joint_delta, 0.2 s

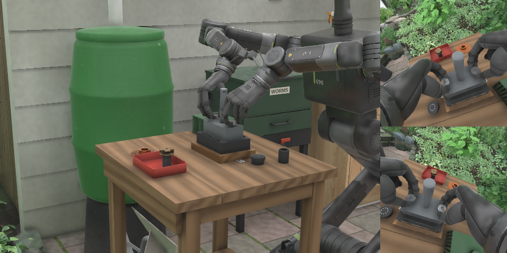R joints 113 37 -102 114 61 -62 98, 531 -52 119, 2 33 -94, 100 -8 0, 18, tips 15 31 124, 24 64 125, 7 64 125, -9 41 57, -21 41 52. L joints 117 36 -106 113 63 -58 98, 531 47 119, 1 -34 -94, -100 -5 0, 17, tips 16 -31 124, 24 -63 126, 6 -63 124, -10 -41 58, -21 -41 52. Torso joints 183. Base. Camera 1424 1340 519, -48 -84 -26, -87 50 1

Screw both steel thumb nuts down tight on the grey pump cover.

R504432501508463337737485t502516495i498491497m500491497r499501499l500500499 L487532504449632620212485t500482494i498510497m500507498r499499499l500500500 B500500500
